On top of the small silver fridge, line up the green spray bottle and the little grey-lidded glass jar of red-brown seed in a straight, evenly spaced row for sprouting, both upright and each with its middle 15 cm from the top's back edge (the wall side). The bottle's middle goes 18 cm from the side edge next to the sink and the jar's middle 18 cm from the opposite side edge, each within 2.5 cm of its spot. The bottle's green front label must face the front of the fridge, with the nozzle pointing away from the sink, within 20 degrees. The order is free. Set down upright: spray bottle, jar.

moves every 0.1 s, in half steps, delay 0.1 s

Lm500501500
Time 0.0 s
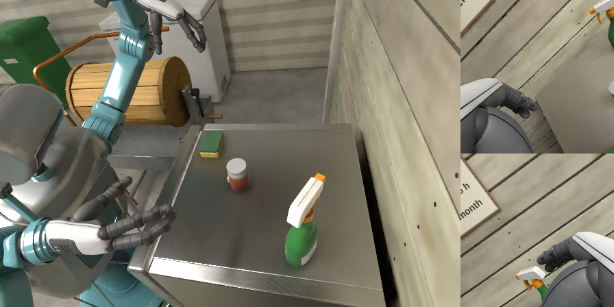C545 R450578309565517574576493435096t515488623i521606624m504606625e404621237 L454565413500600500402500519096t515512623i521394624m504394625e411574457

L508502485498502498500t500494501i500506501m500506500
L522508463497506495500t500489501i500511501m500512500
L535512439493512493500t500489501i500512501m500512500
L546516420492514489500t500488500i500512500m500512500
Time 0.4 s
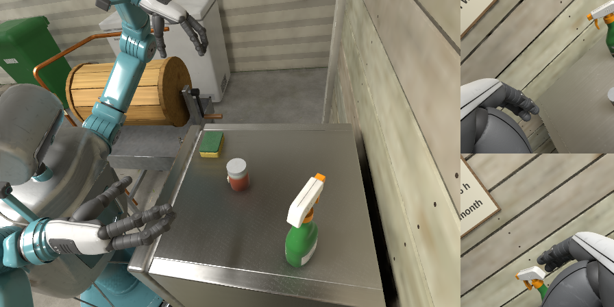C545 R450578309565517574576493435096t515488623i521606624m504606625e404621237 L458566408502600498403503522087t515504624i521403626m504402625e412574456

L550518410490516486500t500495500i500502500m500501500
L552518409488516488500t500484501i500509501m500505500
L552518409488516488500t500497500i500503500
L554518409488516486500t500490500i500506500
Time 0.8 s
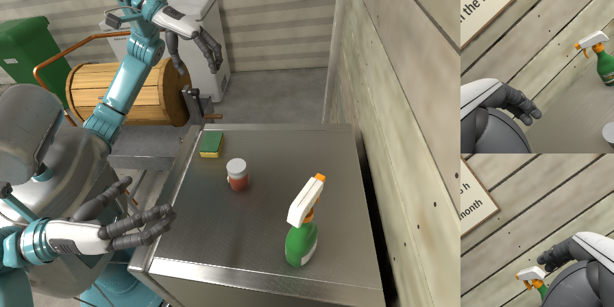C545 R450578309565517574576493435096t515488623i521606624m504606625e404621237 L469570388510599490406513533066t515492625i521412626m504409625e419575450

L552518409488516486500t501482498i500511499m500507499
L552518409490516488500t500499500i500500499m500502500
L552518409490516486500t500509500i500496500m500499500
L554518407488516486500
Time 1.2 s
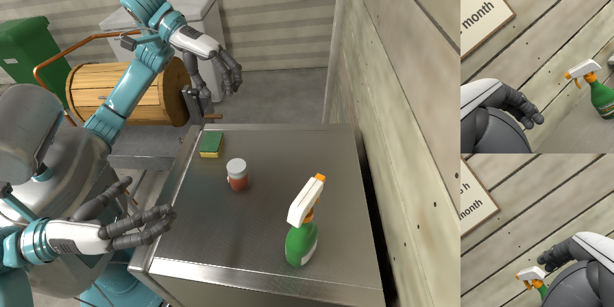C545 R450578309565517574576493435096t515488623i521606624m504606625e404621237 L480573368517597481413524543051t516482625i521418625m504415625e427577442

L554518409488516486500
L554520409488516486500
L552520409488518486500
L552518409488516488500
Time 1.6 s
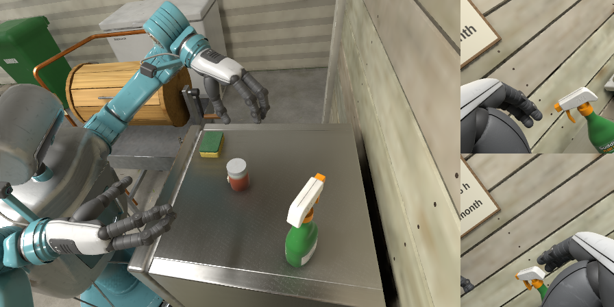C545 R450578309565517574576493435096t515488623i521606624m504606625e404621237 L492577347524593470422536550066t515494625i521413626m504412625e435581431

L552518411490516488500
L551518415490514486500
L543516428492512489500e512516445
L532510446493510491500
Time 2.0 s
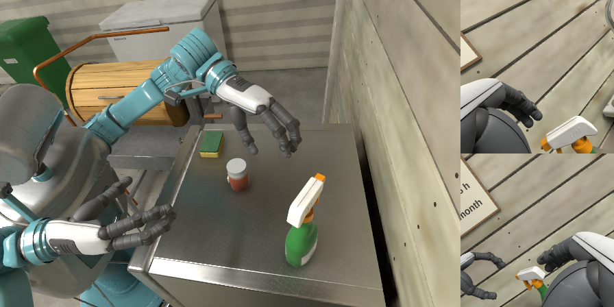C545 R450578309565517574576493435096t515488623i521606624m504606625e404621237 L502581330527588462430545556066t515494625i521413626m504412625e442586417

L519506468495506493500
L508504487
hold
hold
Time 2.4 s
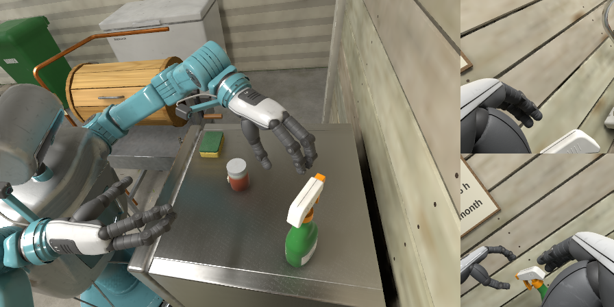C545 R450578309565517574576493435096t515488623i521606624m504606625e404621237 L507582322529586458435550557066t515494625i521413626m504412625e443588410

L502500498i500499500m500501500
L512506486500502500500t500495500i500503500m500505500
L523514469500506502500
L528528460500506502500m500505500
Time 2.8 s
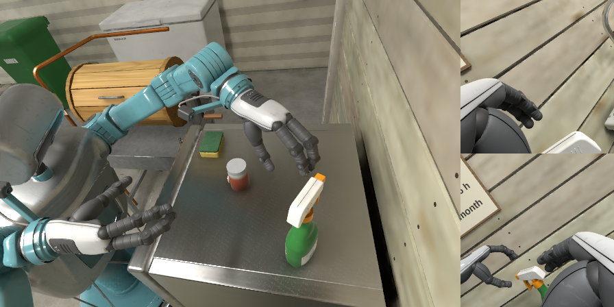C545 R450578309565517574576493435096t515488623i521606624m504606625e403621237 L508583320528586457436550558063t515492625i521414626m504415625e443588408

L528540462500506500500t500496500i500503500m500505500
L520544475i500504500
L510544487t500497500
L503538494t500499500i500501500
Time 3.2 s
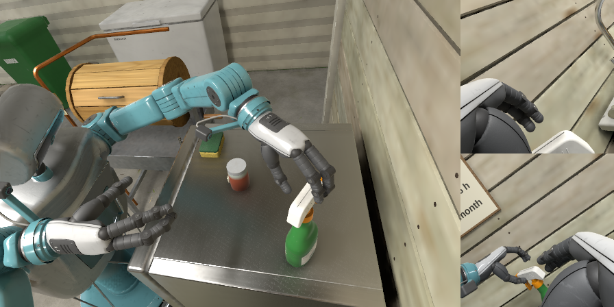C545 R450578309565517574576493435096t515488623i521606624m504606625e404621237 L513591313526586456438550560053t516487625i521418626m504420625e444592399

L503528496t500492499i500505499m500503499
L502516498t500499500i500501500m500501500
Lt500494499i500505499m500502500
Lt499503500i500499500m500498501
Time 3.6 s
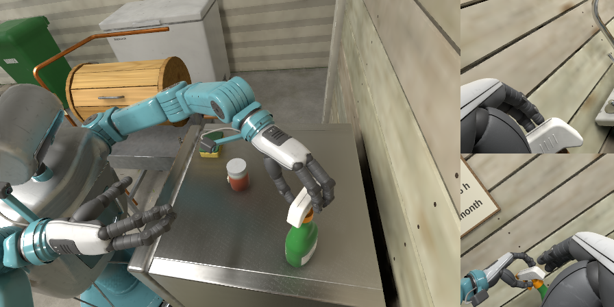C545 R450578309565517574576493435096t515488623i521606624m504606625e403621237 L514596312526586456438550560047t516483624i521421625m504422625e445596400

hold
Lt500499500i500502500m500502500
Lt500495500i500505500m500505500
Lt500495500
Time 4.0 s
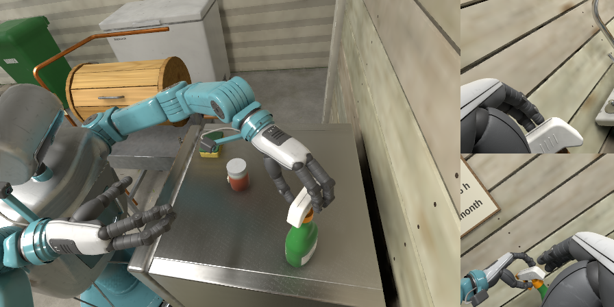C545 R450578309565517574576493435096t515488623i521606624m504606625e403621237 L514596313526586456438550560046t515484624i521423625m504422625e445596401

Lt500496500i500504500m500505500
Lt500496500i500504500m500505500
Li500504500m500505500
Lt500497500i500504500m500505500
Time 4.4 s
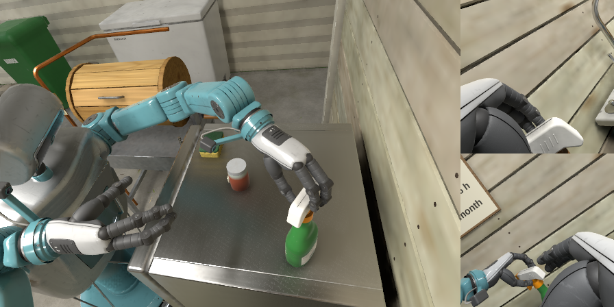C545 R450578309565517574576493435096t515488623i521606624m504606625e404621237 L514596313526586456438550560035t515478624i521429625m504429625e445596401

Lt500496500i500504500m500505500
Li500504500m500505500
Lt500496500i500499500m500505500
Lt500501500m500505500
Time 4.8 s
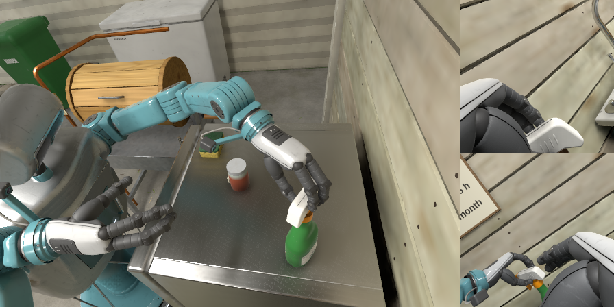C545 R450578309565517574576493435096t515488623i521606624m504606625e404621237 L514596313526586456438550560027t515475624i521432625m504434626e445596401

Lt500495499i500504499m500502499
Lt501484495i500512497m500505497
Lt502473491i499518495m500508496
L500498500t502473490i499517494m500509496
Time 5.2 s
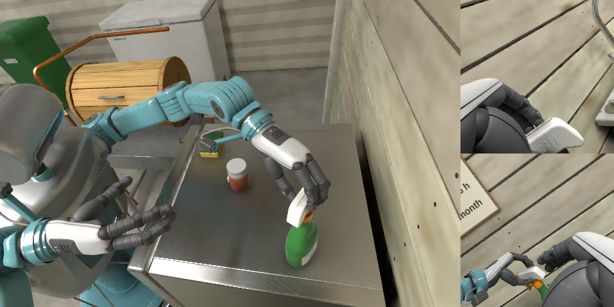C545 R450578309565517574576493435096t515488623i521606624m504606625e404621237 L514596313526586456438550560023t516473624i521434625m504436625e445596400

L500488500t502474491i499517495m500510496
L500476500
L498464500
L496460499t503471490i500516495m501509497
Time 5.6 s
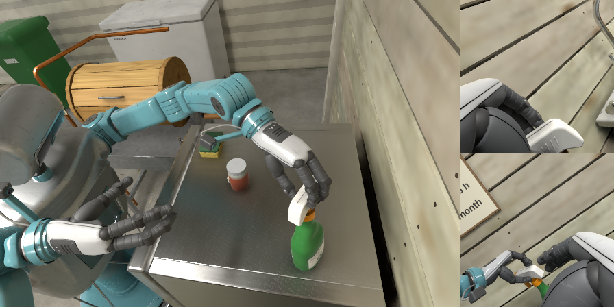C545 R451579309565517574576493435096t515488623i521606624m504606625e404621237 L514594312526586456437549560021t515473624i520436625m504438625e445595399

L498470500
L500484502
hold
hold
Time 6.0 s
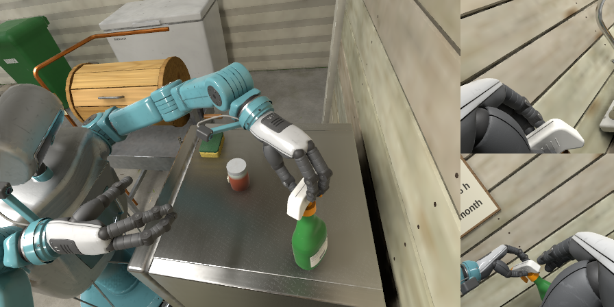C545 R450578309565517574576493435096t515488623i521606624m504606625e404621237 L514589312526586456437550560021t515472624i521436625m505437625e444592397

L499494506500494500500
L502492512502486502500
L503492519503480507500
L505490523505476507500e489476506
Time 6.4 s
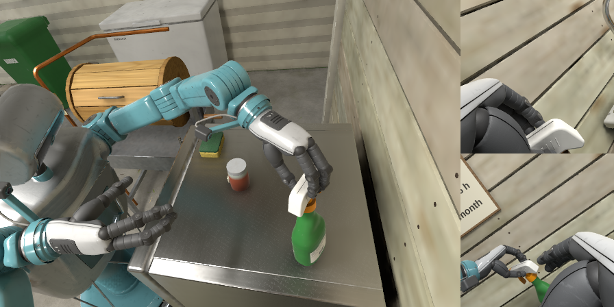C545 R450578309565517574576493435096t515488623i521606624m504606625e404621237 L514589314528587459433548556021t515472624i521436625m505437625e443591397

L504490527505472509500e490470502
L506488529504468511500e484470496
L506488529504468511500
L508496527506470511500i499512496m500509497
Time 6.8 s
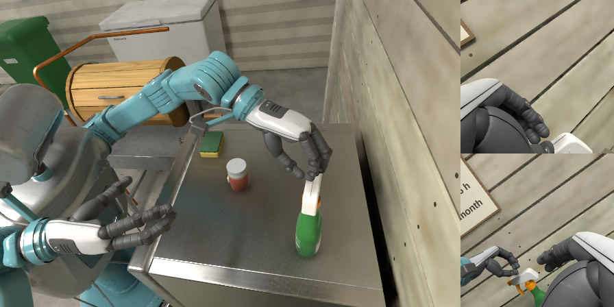C545 R450578309565517574576493435096t515488623i521606624m504606625e404621237 L516587321529590468419541542000t517455619i521446622m505443623e441585398

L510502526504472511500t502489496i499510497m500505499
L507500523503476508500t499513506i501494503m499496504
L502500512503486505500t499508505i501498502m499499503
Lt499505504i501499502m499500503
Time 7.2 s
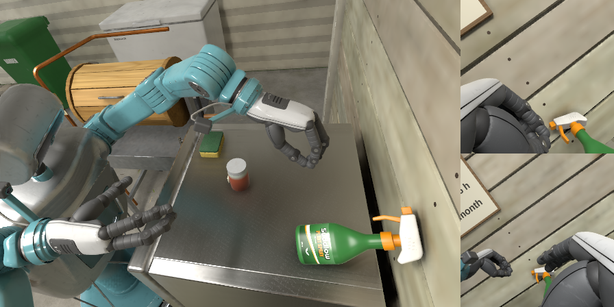C545 R450578309565517574576493435096t515488623i521606624m504606625e404621237 L517586326528593476410534526000t516458622i520444624m504446624e439582394

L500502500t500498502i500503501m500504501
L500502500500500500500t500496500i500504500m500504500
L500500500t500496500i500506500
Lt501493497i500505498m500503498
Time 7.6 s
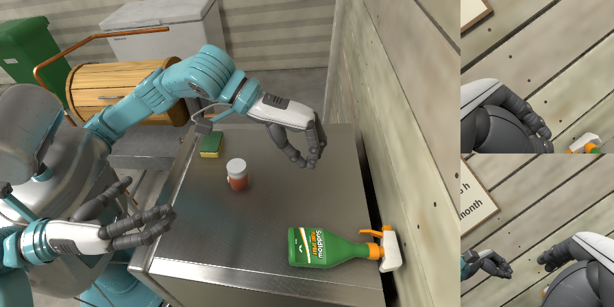C545 R450578309565517574576493435096t515488623i521606624m504606625e404621237 L517587326528593477409534526000t515459625i521446625m504449626e438582394

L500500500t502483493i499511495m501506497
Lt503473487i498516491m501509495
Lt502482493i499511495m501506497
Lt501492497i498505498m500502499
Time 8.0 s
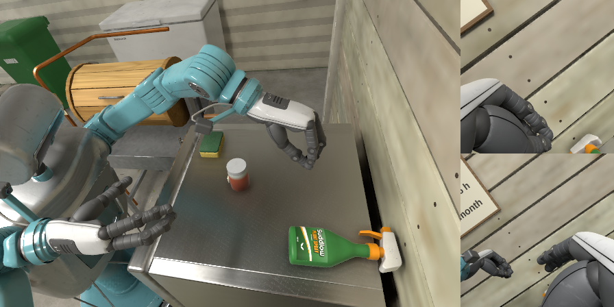C545 R450578309565517574576493435096t515488623i521606624m504606625e404621237 L517587326528593477409534526000t515455623i523448625m504451624e438582393

Lt500502501i496498501m500499501
Lt500502500
L500502500t500503500i500499500m499498501
L498506498505506497500t499517503i501486503m499484504
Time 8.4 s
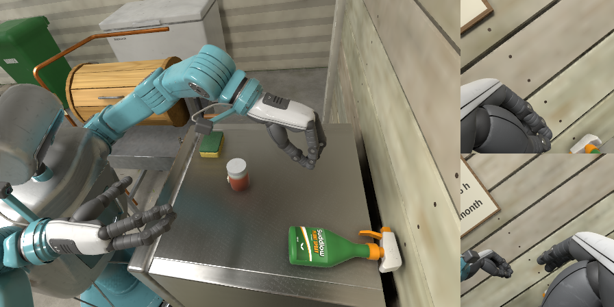C545 R450578309565517574576493435096t515488623i521606624m504606625e404621237 L517587326528593477409534526000t514455623i522446625m504450625e438582394

L497514493509514493500t499539504i501468504m499462505
L495520491514522490500t500554499i500453499m500447500
L494526489516526488500t501543496i499461495
L494528487518528487500m501478496
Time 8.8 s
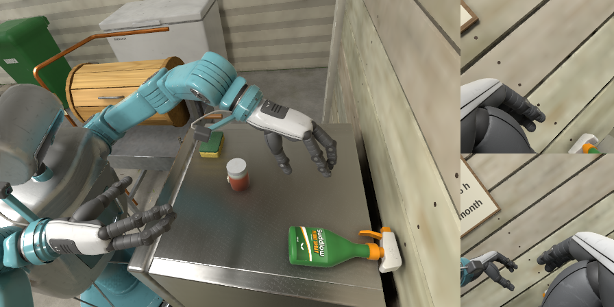C545 R450578309565517574576493435096t515488623i521606624m504606625e404621237 L516590325531593480415536539074t514497626i523409628m503407629e440584396

L494528487520530487500m501492498
L492530487520530487500t500503499
L492530489520530485500t501501500i500497499m500499499
L492532489520530485500
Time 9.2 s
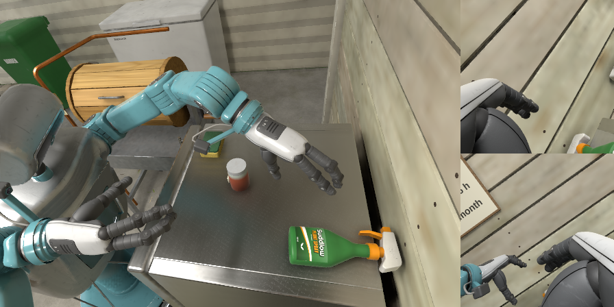C545 R450578309565517574576493435096t515488623i521606624m504606625e404621237 L515597322537592487430537562096t515512622i522397625m504393626e442587399

L492530487520530487500
L492530487520530487500
L494530487518530487500
L494532489518530487500
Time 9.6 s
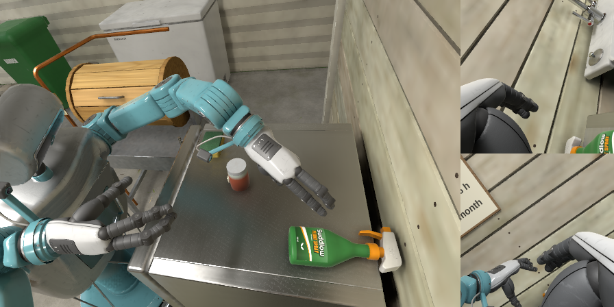C545 R450578309565517574576493435096t515488623i521606624m504606625e404621237 L514603320544589492450532581096t515513623i522396625m504393625e444591400

L492530489520530487500e504512501
L492530489520530487500e502510500
L492530489520530485500
L494532489520530485500
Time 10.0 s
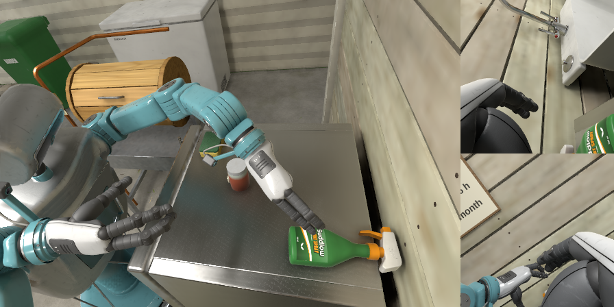C545 R450578309565517574576493435096t515488623i521606624m504606625e404621237 L512610317552585494473523593096t516513623i522396625m504393625e445594400

L494532487520530487500
L492530489520530487500
L492526489518528487500
L493524491516524488500
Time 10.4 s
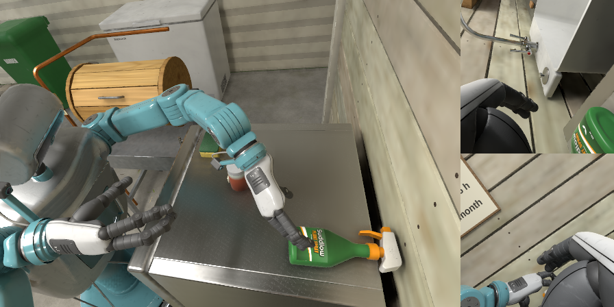C545 R450578309565517574576493435096t515488623i521606624m504606625e404621237 L511616315559580494497510599096t516513623i522396625m504393625e446598399

L495522493513520492500
L497516495511516494500
L499512496507512495500
hold
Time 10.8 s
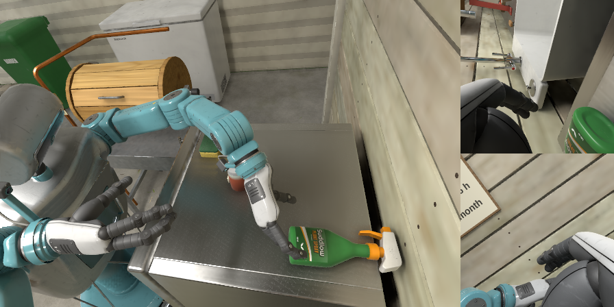C545 R450578309565517574576493435096t515488623i521606624m504606625e404621237 L510620313563577492511501599096t516513623i522396625m504393625e446600397

hold
hold
hold
L500500500
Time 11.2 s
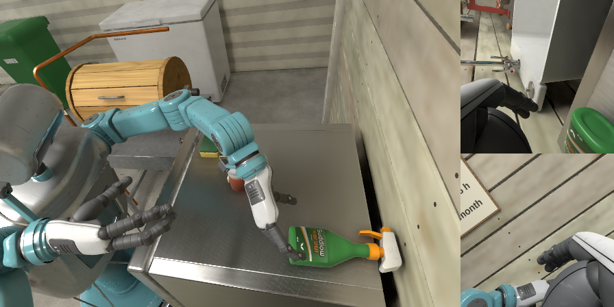C545 R450578309565517574576493435096t515488623i521606624m504606625e404621237 L510620313564577492513500599096t516513623i522396625m504393625e446601397

hold
L500502500
L512518498
L529538496
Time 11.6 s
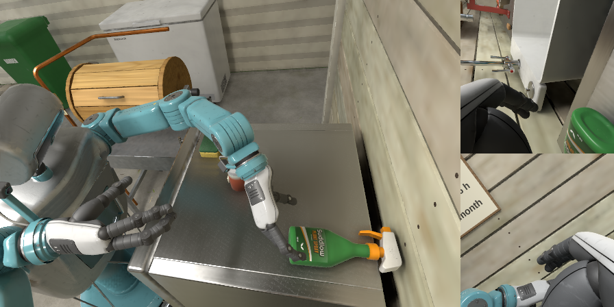C545 R450578309565517574576493435096t515488623i521606624m504606625e404621237 L511621313564577492513500599096t516513623i522396625m504393625e446601397

L535556493
L535564495
L529562496
L520556499
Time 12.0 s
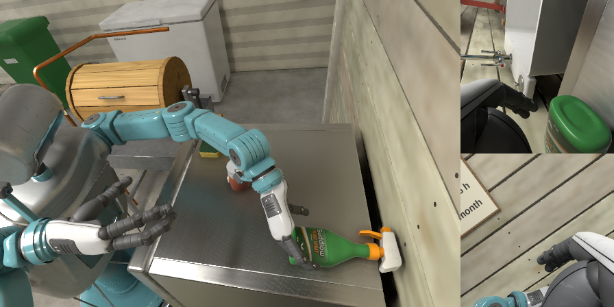C545 R450578309565517574576493435096t515488623i521606624m504606625e404621237 L518633312563577492513500599096t516513623i522396625m504393625e447607392

L510544498
L506530499e503508496
L504518499
hold
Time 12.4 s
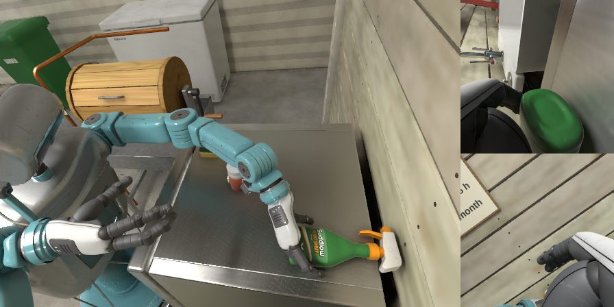C545 R450578309565517574576493435096t515488623i521606624m504606625e404621237 L520641311564577492513500599096t516513623i522396625m504393625e447612390

Li499498499
hold
L500500502502500500500i500497499
hold
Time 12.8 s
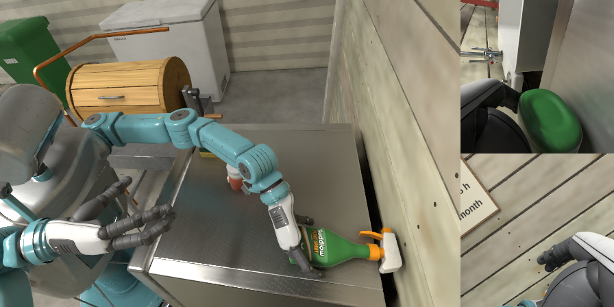C545 R450578309565517574576493435096t515488623i521606624m504606625e404621237 L520642311564577492513500599096t516513623i521397625m504393625e447612390

hold
Lt500490502i500504501m500504500
Lt500489502m500505500
Lt499490501i500505501
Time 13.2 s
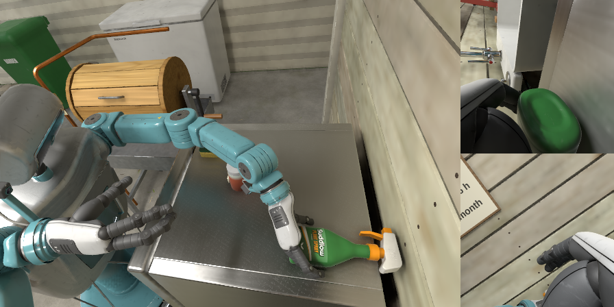C545 R450578309565517574576493435096t515488623i521606624m504606625e404621237 L520642312564577492513500599096t516508624i521396625m504395625e447612390

Lt499494500i500506500m500505500
Lt500495500i500506500m500505500
Lt500494500i500505500m500505500
Lt500493500i500505500m500505500
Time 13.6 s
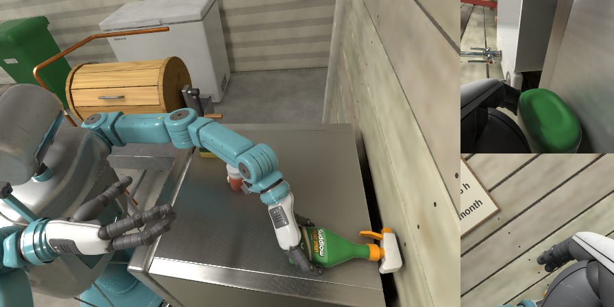C545 R450578309565517574576493435096t515488623i521606624m504606625e404621237 L520642312564577492513500599082t515500624i521404625m504402625e447612390

Lt500499500i500505500m500505500
Li500501500m500505500
Lt500498500i500501500m500499500
Lt500485500i500507501m500502500
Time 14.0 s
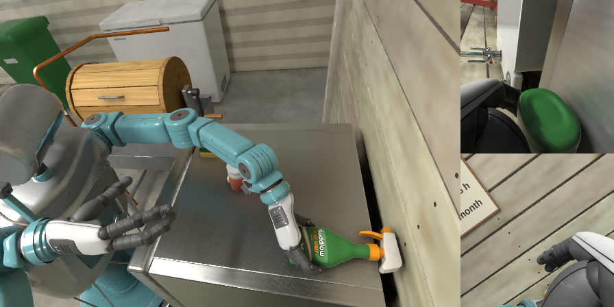C545 R450578309565517574576493435096t515488623i521606624m504606625e404621237 L520642312564577492513500599078t515499624i521406625m504406625e447612390

Lt501474499i500515501m500505500
L500498500t502468497i500520500m500510499
L498490500
L496482499i499521500m500511500
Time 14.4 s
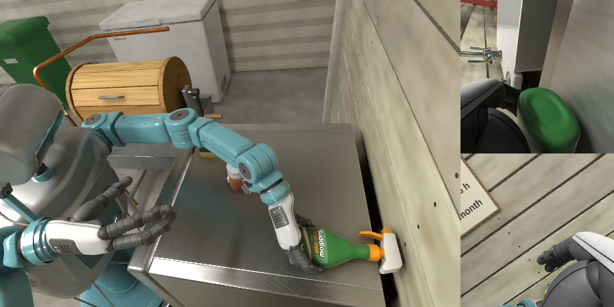C545 R450578309565517574576493435096t515488623i521606624m504606625e404621237 L520642312563577492513500599074t515495624i522407625m504406625e447612390

L490476501
L488476502
L491482503
hold
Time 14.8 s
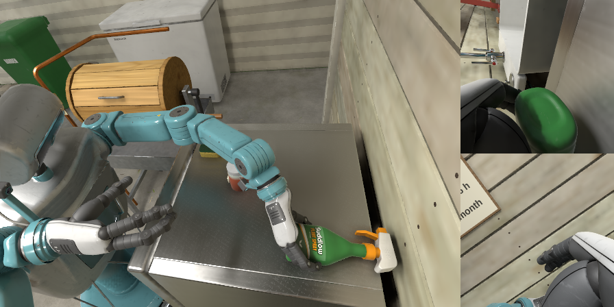C545 R450578309565517574576493435096t515488623i521606624m504606625e404621237 L519638312563577492513500599074t517495624i522407625m504407626e447610392

L498494500
Lt499469496
L498494500498498498500
L495494503498492498500
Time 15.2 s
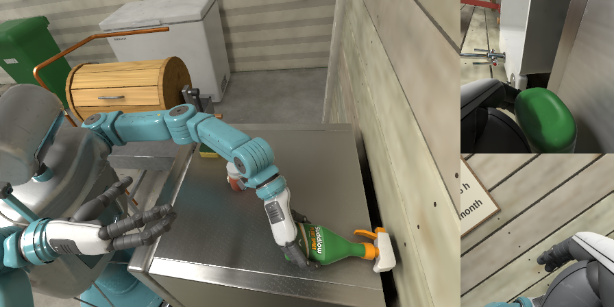C545 R450578309565517574576493435096t515488623i521606624m504606625e404621237 L518637312563577492512500599073t517495624i522407625m504407626e447610392

L492494511500486498500
L487492516500480498500
L483492520500476498500
L482490526500470498500
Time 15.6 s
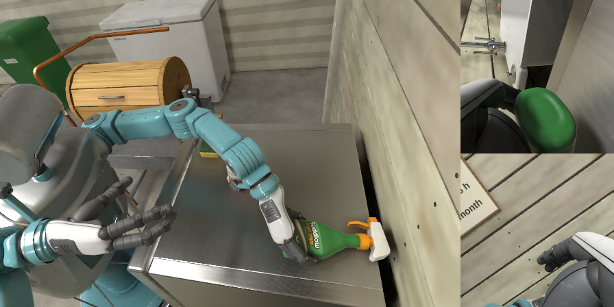C545 R450578309565517574576493435096t515488623i521606624m504606625e404621237 L516637315564577500500500600073t517495624i522407625m504407626e447608396

L485492530500464498500t498470496m500510499
L491494533500462498500e495472518
L497496534500464498500e494472511
L499496536500464498500
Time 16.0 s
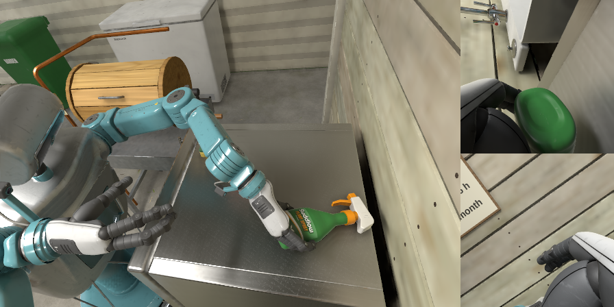C545 R450578309565517574576493435096t515488623i521606624m504606625e404621237 L514636322563576517475499597074t516495624i522407625m504407626e447603401

L499496536500462498500
L501496536500462498500
L501496535500462498500
L501496536500462498500
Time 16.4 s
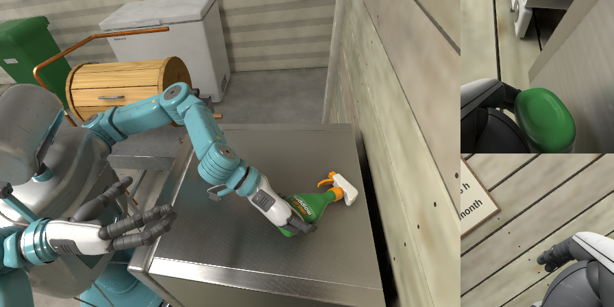C545 R450578309565517574576493435096t515488623i521606624m504606625e404621237 L514636331556576533449500586074t515495624i522407625m505407626e446599402

L499496536502464498500
L499496536502464498500
L501496535500464498500
L501498536500464498500
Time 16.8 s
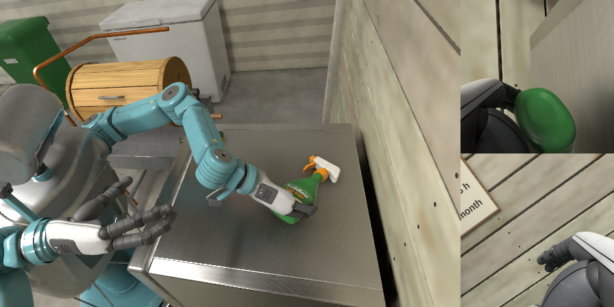C545 R450578309565517574576493435096t515488623i521606624m504606625e404621237 L514636339545575548427500569074t515495624i522407625m505407626e446598400

L501498535502464498500e495492481
L501496533502468498500e497494479
L500496528502472498500e496496485
L500500526502474500500e496500487
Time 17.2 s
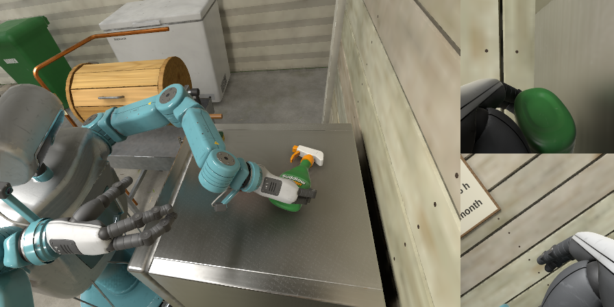C545 R450578309565517574576493435096t515488623i521606624m504606625e404621237 L514636347532575558412501548074t515495624i522407625m505407626e445597397

L501502522502478500500e498502488
L501514520500486498500e502504498
L499522518502492498500
L498522514
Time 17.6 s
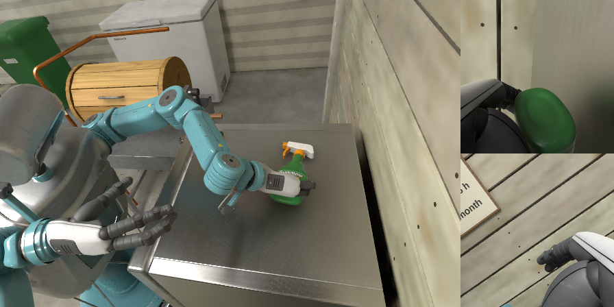C545 R450579309565517574576493435096t515488623i521606624m504606625e404621237 L514637352524575561407501536074t515495624i522407625m505407626e445598396

L497518508502498500500
L499508504
hold
L500498498
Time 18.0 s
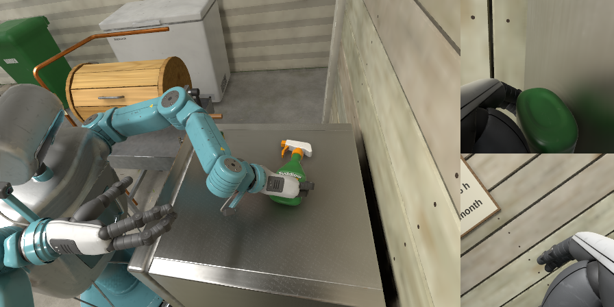C545 R450579309565517574576493435096t515488623i521606624m504606625e404621237 L514641354523574563406500534073t514495624i522407625m504406626e446599397

hold
L500500500498500500500t501478499i499514501m500507500
L498500500t500494500i500504500m500502500
L498502500t500501500i500499500m500499500
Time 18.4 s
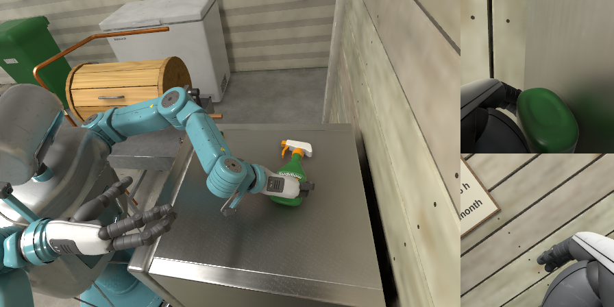C545 R450578309565517574576493435096t515488623i521606624m504606625e404621237 L514642354523575562406500534074t514495624i522407625m504406626e446600397

Lt500501500i500499500m500499500
Lt500501500i500498500m500498500
L500500500t500502500i500498500m500497500
L500500500498500502500t501507500i500494500m500494500
